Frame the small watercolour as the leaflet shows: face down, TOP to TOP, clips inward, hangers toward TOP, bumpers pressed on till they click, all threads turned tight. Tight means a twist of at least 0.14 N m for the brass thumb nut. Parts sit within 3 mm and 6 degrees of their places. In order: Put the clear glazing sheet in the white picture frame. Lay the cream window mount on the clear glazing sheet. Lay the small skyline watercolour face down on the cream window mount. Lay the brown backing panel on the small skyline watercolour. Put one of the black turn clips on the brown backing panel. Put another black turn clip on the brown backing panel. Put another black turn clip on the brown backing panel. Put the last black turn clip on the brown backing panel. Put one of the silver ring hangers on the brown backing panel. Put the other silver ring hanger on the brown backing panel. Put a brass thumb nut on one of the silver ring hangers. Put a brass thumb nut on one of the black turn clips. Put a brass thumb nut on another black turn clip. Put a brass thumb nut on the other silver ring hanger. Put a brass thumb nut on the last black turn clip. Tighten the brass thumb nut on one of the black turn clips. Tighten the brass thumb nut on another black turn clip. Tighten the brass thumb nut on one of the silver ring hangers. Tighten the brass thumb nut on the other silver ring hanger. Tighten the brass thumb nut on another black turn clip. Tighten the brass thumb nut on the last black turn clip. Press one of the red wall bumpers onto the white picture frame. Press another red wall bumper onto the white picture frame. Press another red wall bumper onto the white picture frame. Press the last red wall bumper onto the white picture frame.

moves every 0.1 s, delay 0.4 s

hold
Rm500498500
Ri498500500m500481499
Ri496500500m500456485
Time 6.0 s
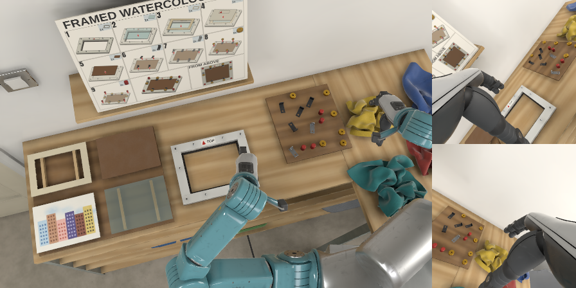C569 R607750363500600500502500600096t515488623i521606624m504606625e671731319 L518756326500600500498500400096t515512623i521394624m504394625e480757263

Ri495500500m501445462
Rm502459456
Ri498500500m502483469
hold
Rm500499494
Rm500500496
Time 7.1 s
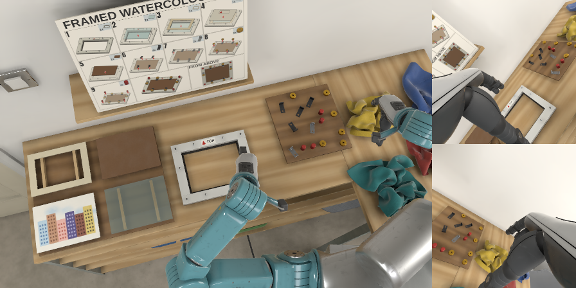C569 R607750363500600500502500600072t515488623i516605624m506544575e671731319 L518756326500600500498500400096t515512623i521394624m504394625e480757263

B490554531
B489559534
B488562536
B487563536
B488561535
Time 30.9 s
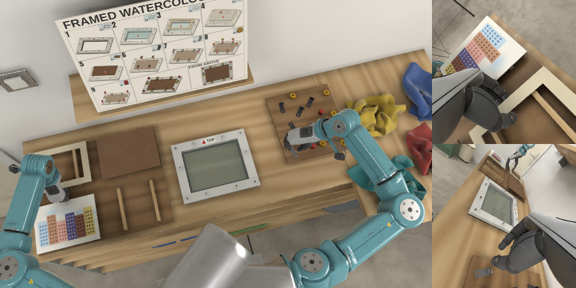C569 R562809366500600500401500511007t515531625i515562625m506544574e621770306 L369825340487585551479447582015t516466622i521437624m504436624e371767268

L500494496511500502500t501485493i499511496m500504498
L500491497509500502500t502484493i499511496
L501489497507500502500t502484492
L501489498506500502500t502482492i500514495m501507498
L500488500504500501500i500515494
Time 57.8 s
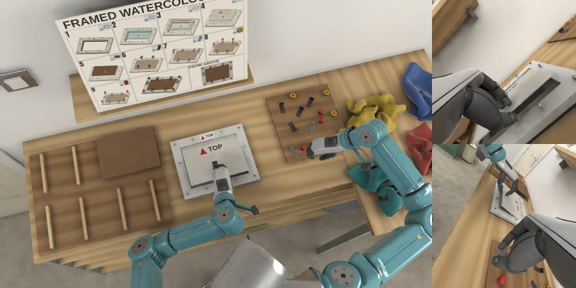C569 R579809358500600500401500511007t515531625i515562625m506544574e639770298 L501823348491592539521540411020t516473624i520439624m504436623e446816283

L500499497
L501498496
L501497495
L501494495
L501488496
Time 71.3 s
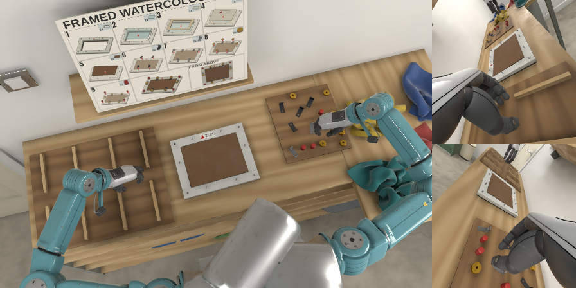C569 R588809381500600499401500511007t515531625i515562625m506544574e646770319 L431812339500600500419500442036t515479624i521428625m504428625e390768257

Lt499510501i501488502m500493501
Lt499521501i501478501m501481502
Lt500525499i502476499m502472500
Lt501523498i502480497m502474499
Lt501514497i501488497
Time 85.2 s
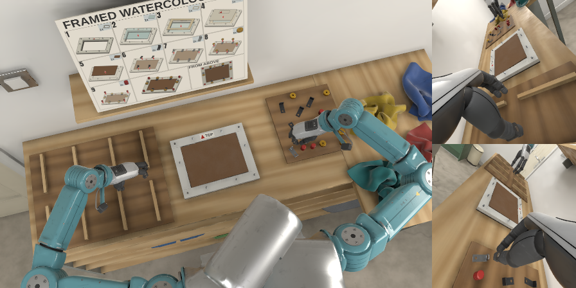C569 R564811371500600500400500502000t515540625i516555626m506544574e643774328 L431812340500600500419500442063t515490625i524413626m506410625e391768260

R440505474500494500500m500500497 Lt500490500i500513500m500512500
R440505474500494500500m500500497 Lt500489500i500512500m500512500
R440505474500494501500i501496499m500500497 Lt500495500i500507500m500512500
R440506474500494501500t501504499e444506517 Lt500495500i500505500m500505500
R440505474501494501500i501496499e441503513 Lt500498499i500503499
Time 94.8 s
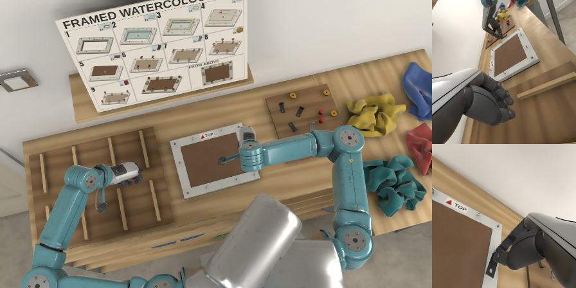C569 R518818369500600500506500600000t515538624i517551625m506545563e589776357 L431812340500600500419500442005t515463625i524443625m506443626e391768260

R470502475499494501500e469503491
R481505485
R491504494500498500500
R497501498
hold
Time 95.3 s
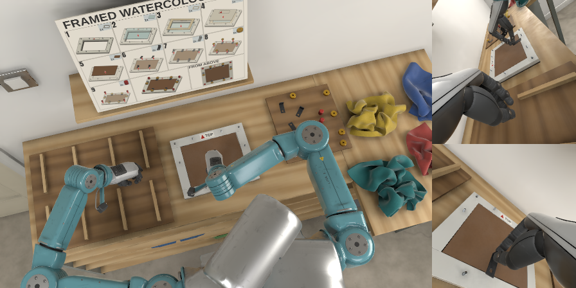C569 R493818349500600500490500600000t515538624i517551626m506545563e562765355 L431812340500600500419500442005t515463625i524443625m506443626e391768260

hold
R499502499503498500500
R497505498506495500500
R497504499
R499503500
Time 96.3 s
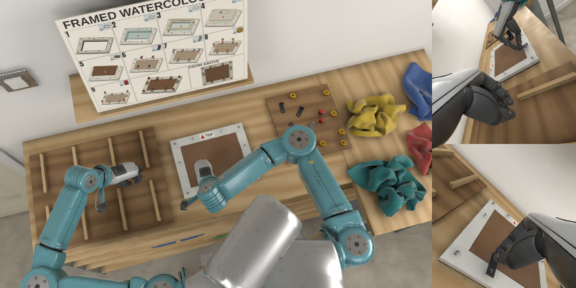C569 R487821345500600505482495598000t515538624i517551625m506545563e555766353 L431812340500600500419500442005t515463625i524443625m506443626e391768260

R500504500
R500505499t503512496i502491497
R499505499
R500503500
R500501500
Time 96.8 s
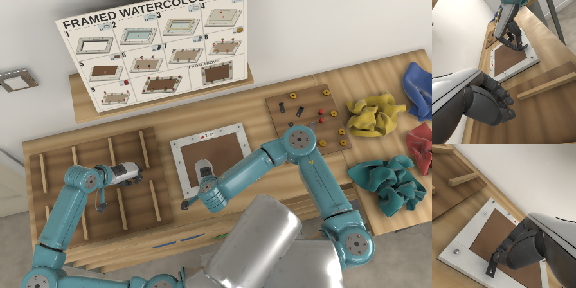C569 R488823346500600505482495598000t515538624i517551626m506545563e556767353 L431812340500600500419500442005t515463625i524443625m506443626e391768260

hold
hold
Rt501506498i500495498
Rt499500500i500501500
Rt500499500
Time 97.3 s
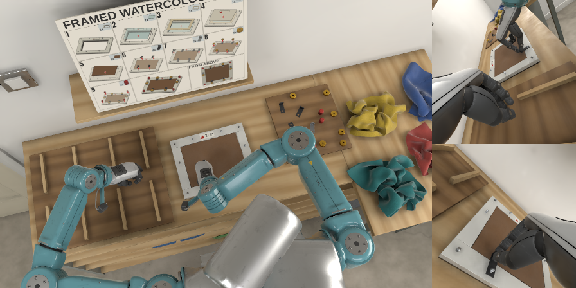C569 R488825345500600505482495598000t516539624i518551626m506545563e556768353 L431812340500600500419500442005t515463625i524443625m506443626e391768260

Rt500499500i500503501
Rt501499500
Rt501498500i500504501
Rt500493500i498514501m500499504
Rt499495500i498509500m500500506
Rt499498500i498507499m500500506
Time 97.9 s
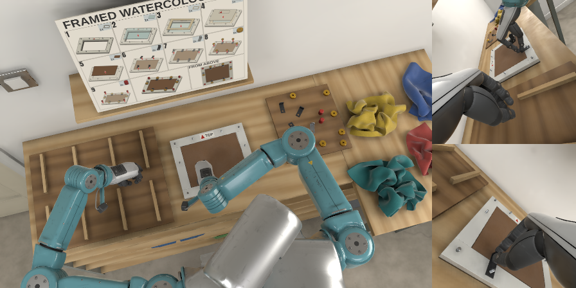C569 R488825345500600505482495598000t515536625i518551626m506545563e556768353 L431812340500600500419500442005t515463625i524443625m506443626e391768260

Rm500500506
Rm500500502
Rm500500502
R500498500m500500502
R500495500
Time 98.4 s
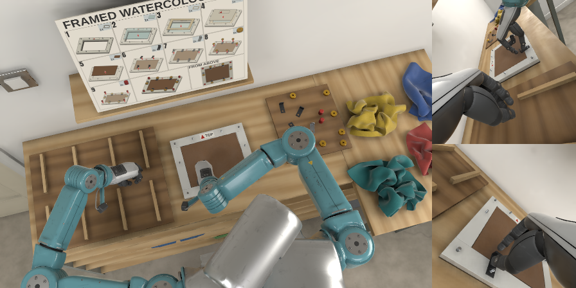C569 R488825345500600505482495598007t515531625i516561627m506545569e556768353 L431812340500600500419500442005t515463625i524443625m506443626e391768260

R503490503
R508485509m500499501
R519486520
R531493532e540490511
R540498542499500500500e553492511
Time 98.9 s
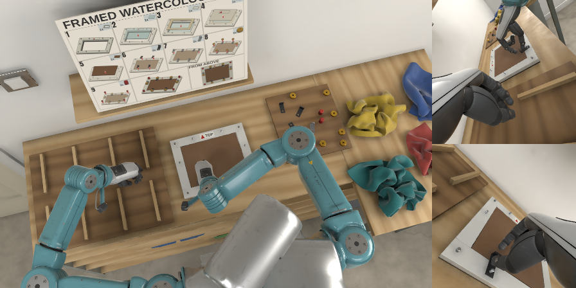C569 R488824345500600505482495598007t515531625i515562626m507544573e556768353 L431812340500600500419500442005t515463625i524443625m506443626e391768260

R544500546e559495508
R545500548499501500500e559497503
R545500548499501500500e556497498
R545500548e553497494
R546500548499501500500e550499491
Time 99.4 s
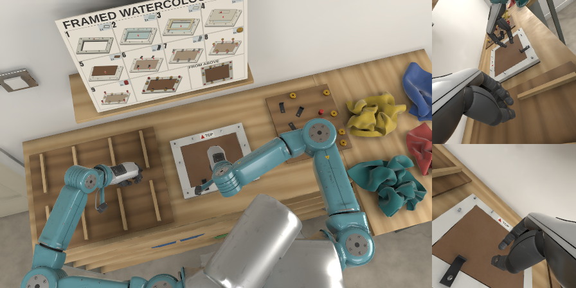C569 R500819358500600505483495598006t515531625i515562626m507544574e572764357 L431812340500600500419500442005t515463625i524443625m506443626e391768259

R546500548e545499489
R545500548499501500500e537500489
R545500548e531500489
R545500548499500500500e526500489
R543500545e521500490
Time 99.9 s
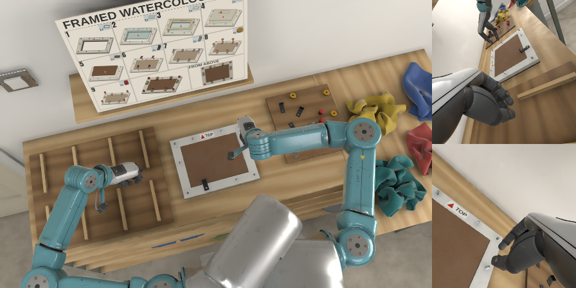C569 R524819383500600503484497599006t515531625i515562626m507544574e601762356 L431812340500600500419500442005t515463625i524443625m506443626e391768259

R540500541500501500500
R531503532500501500500
R518508519
R508509509
R503505503
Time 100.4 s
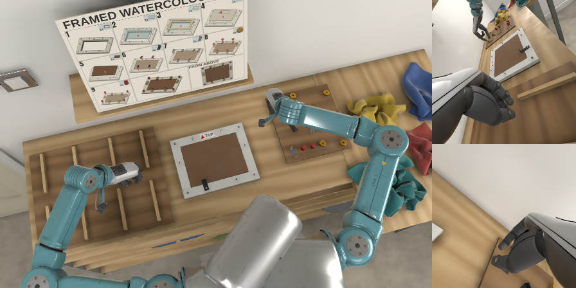C569 R548819408500600500484500599006t515531625i515562626m507544574e617762350 L431812339500600500419500442005t515463625i524443625m506443626e391768259

hold
hold
hold
R500507499
R501513499499501500500
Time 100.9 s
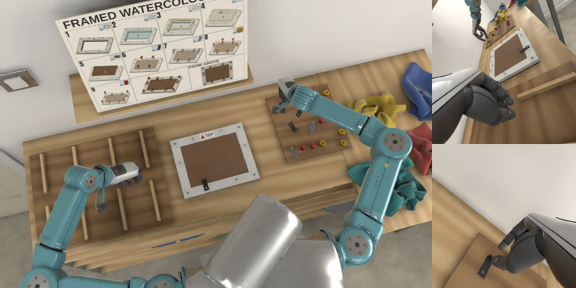C569 R557821418500600500485500599006t515531625i515562626m507544574e619764349 L431812340500600500419500442005t515463625i524443625m506443626e391768259

R501514499
R500511500t500504500i500496500
Rt500506500i500494500
R500502500t500506500i501494500
Rt500506500i501493500
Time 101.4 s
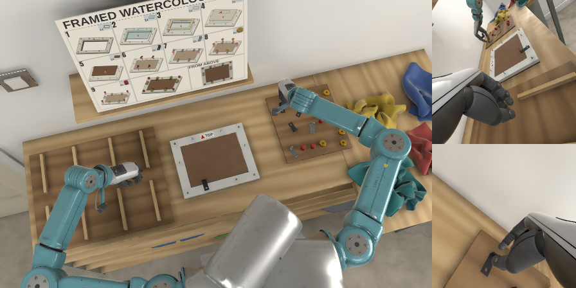C569 R557825417500600500486500599006t515531625i515562626m507544574e619765349 L431812340500600500419500442005t515463625i524443625m506443626e391768260

Rt500506500i501494500
Rt500503499
Rt500506498i501493498
Rt501510496i502489496m500500497
Rt501512496i502488496
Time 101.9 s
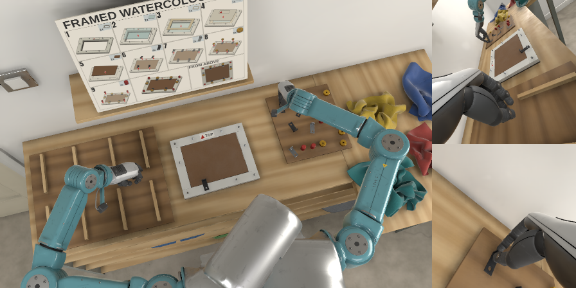C569 R557827417500600500486500599000t515538625i516555626m507543574e619767349 L431812340500600500419500442005t515463625i524443625m506443626e391768260

Rm500500497
R500498500m500500497
R499488498t502511496m500500497
R496478495m500500497
R488479483e502487499
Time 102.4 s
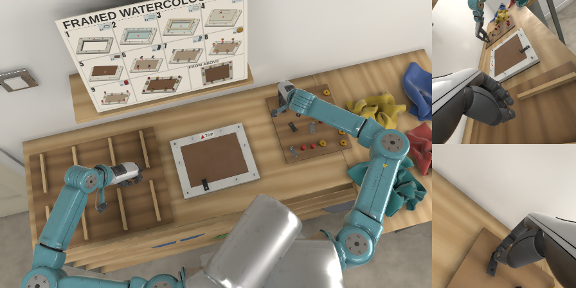C569 R557827417500600500486500599000t515540624i517553626m507544571e619767349 L431812340500600500419500442005t515463625i524443625m506443626e391768260

R480486470m500500497
R472494459
R466498451m500500497
R464500447
R464500447499501499500e478497510
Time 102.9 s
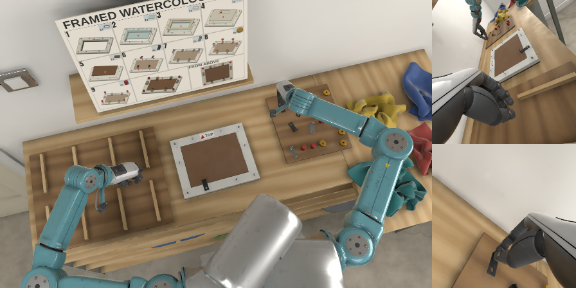C569 R554820412500600500486500599000t515540624i517553626m507544567e619763349 L431812340500600500419500442005t515463625i524443625m506443626e391768260

R464500447i501489495m500501499e472496512
R464500447e466498512
R464500447500500500500e461501512
R464500448e455502511
R467501452499501500500e452503508
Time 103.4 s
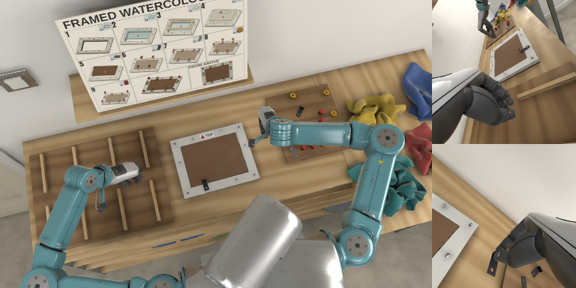C569 R536819386500600500487500599000t515540624i517553626m507544564e614762351 L431812340500600500419500442005t515463625i524443625m506443626e391768260

R472500458e456502505
R480502469
R487505481
R494504492
hold
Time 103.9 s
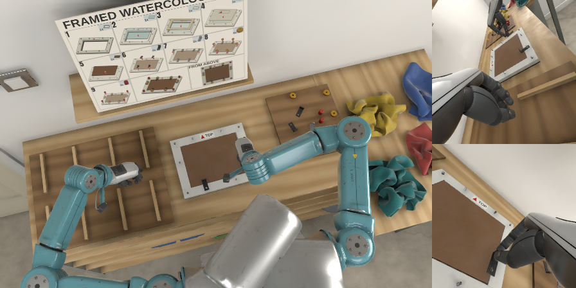C569 R518819360500600500488500599000t515541624i516553625m507545563e592763357 L431812340500600500419500442005t515463625i524443625m506443626e391768260

R500500500
hold
R500500500501499500500
R499502497505497500500
R498504495508495500500
R498504496506496500500
R500503499
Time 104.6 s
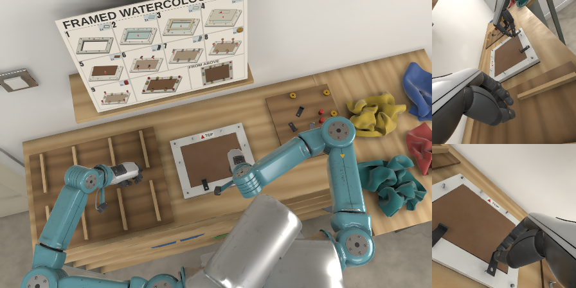C569 R513820352500600499488501599000t515541624i516553625m507545563e582764358 L431812340500600500419500442005t515463625i524443625m506443626e391768260

R501502501
R501502502
R501503502
R501503501
R500504500
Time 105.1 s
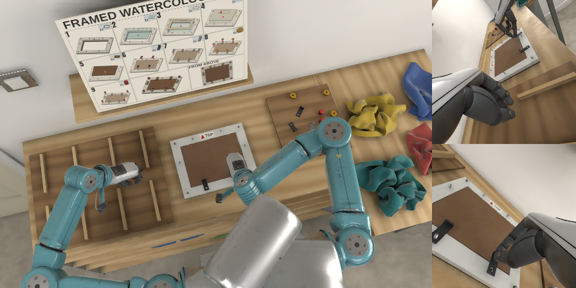C569 R512821351500600508482492598000t515541624i516553625m507545563e580765358 L431812339500600500419500442005t515463625i524443625m506443626e391768260

R500504500
R500505500
R500505500
hold
hold
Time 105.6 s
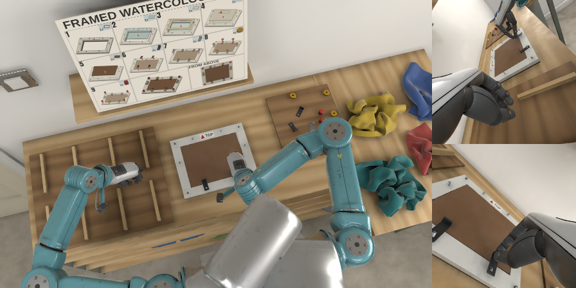C569 R513823352500600508482492598000t515541624i516553625m507545563e581766358 L431812340500600500419500442005t515463625i524443625m506443626e391768260

hold
Rt501505498i501494498
Rt501500500i500499500
Rt500499500i500501500
Rt500499500i500501500
Rt500498500i500502500
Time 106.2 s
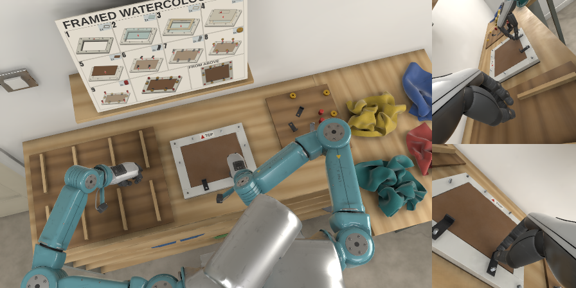C569 R513825352500600508483492598000t515541624i516553625m507545563e581767358 L431812340500600500419500442005t515463625i524443625m506443626e391768260

Rt500497500i499503500
Rt500493500i499507499m500500502
Rt500495500m500499507
Rm500500505
Rm500500503
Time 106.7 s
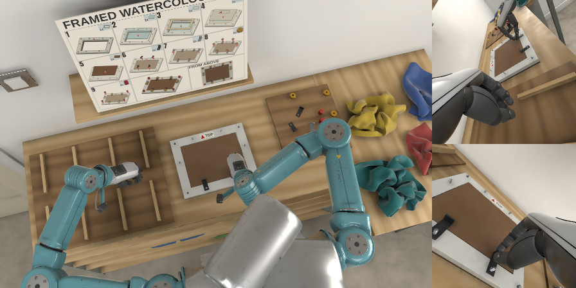C569 R513825352500600508482492598000t515538624i516555626m507545563e581767358 L431812340500600500419500442005t515463625i524443625m506443626e391768260

R500498500m500500502
R500495500
R503490502m500500502
R508484506500499500500m499500502
R519485514500497500500m499500502e531486499
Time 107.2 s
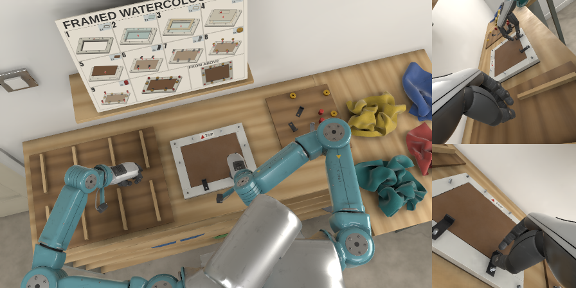C569 R513825352500600508482492598005t515533624i515562625m507544569e581767358 L431812340500600500419500442005t515463625i524443625m506443626e391768260

R534493523499495500500m500500502e554488495
R545498531498493500500t500499500m500500502e570492488
R550500535498491500500m500500502e576496479
R551500537498491500500e574498471
R552500537498491500500e567499465
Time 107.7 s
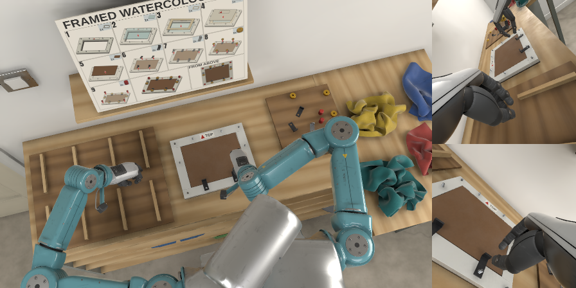C569 R516819355500600508481492598006t515532624i515562625m506544572e587763358 L431812339500600500419500442005t515463625i524443625m506443626e391768259

R552500537498491499500e556499464
R552500537498491499500e545500465
R549500535498491500500e534501469
R544499531499492500500
R533503523499494499500
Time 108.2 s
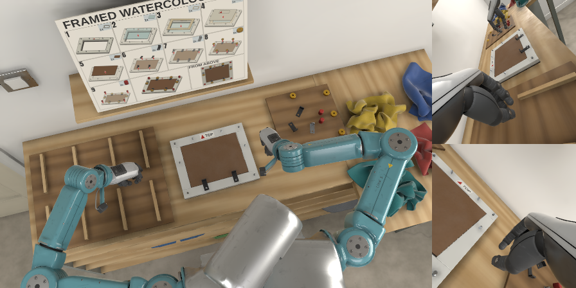C569 R542819373499600504466496594006t515532624i515562625m506544574e624760346 L431812339500600500419500442005t515463625i524443625m506443626e391768259

R519509514
R509510507
R503506502500499500500
hold
hold
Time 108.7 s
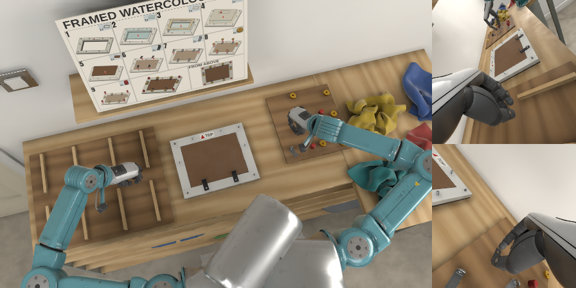C569 R566819389499600500453499588006t515531624i515562625m506544574e641761331 L431812339500600500419500442005t515463625i524443625m506443626e391768259

hold
R499506501
R499512501
R500513501
R501511500t500503500i500499500
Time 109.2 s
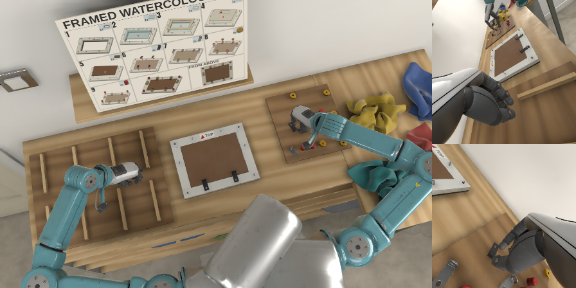C569 R568822391500600500451500587006t515531624i515562625m506544574e641762331 L431812340500600500419500442005t515463625i524443625m506443626e391768259

R500506500t500505500i500497501
hold
Rt500505500i500495500
Rt500505500i501493500
Ri501494500
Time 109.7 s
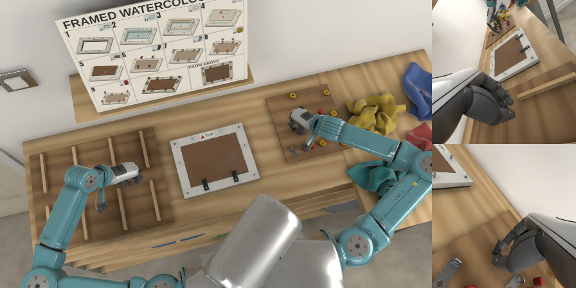C569 R568827391500600500451500587005t515533624i515562625m506544574e641763331 L431812340500600500419500442005t515463625i524443625m506443626e391768260

Rt500505500i501494500
Rt501502499i501496498
Rt501506497i501493497m500500498
Rt501510496i501489496m500500497
Rm500500497
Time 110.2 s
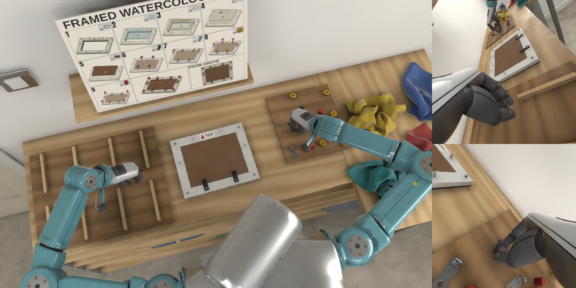C569 R568827391500600500451500587000t515539625i516555626m506544574e641763331 L431812340500600500419500442005t515463625i524443625m506443626e391768260

Rm500500497
R500498500i502491496m500500497
R498488500m500500497
R494478499m500500497
R481479497500503500500
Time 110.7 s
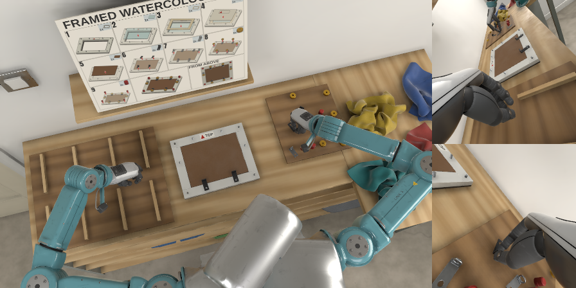C569 R568827391500600500451500587000t515540624i516553626m506544571e641763331 L431812340500600500419500442005t515463625i524443625m506443626e391768260

R465486496500506499500m500500497e479490522
R450493494500508499500e464491533
R442497493500510500500m500500497e453494537
R438500492500511500500e445498537
R436500492500512500500e438498534
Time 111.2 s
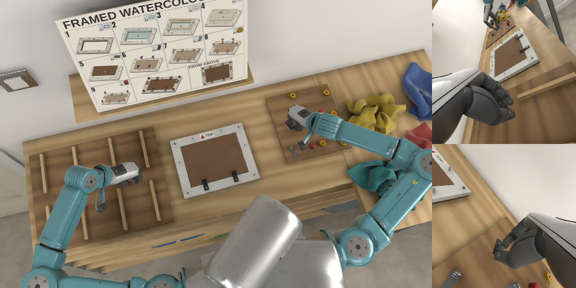C569 R563820390500600500454500589000t515540624i517553625m506544567e639762333 L431812339500600500419500442005t515463625i524443625m506443626e391768260

R436500492500512500500t502510497m500501499e434499528
R437500492501511500500e432500521
R442500492501510500500e436501513
R450501493500509501500e444502507
R464503495500506501500
